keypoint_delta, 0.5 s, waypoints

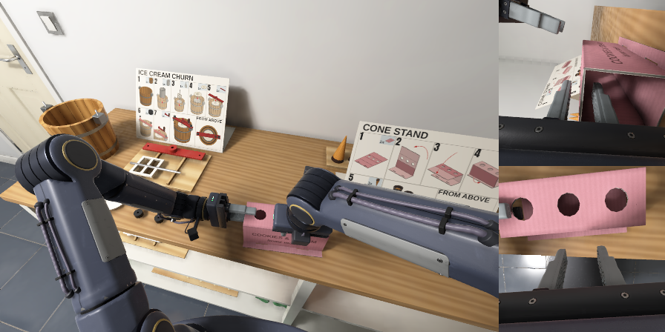R 108 490 269, 3 97 26, 99 1 -14, 38. L 7 544 353, 99 -1 -15, 1 100 0, 26. Base. Head 9 45. Camera 1437, 0 70 71, 100 0 0

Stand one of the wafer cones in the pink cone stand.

R500500500501501501501501501 L455453506478582504511519500 B500500500
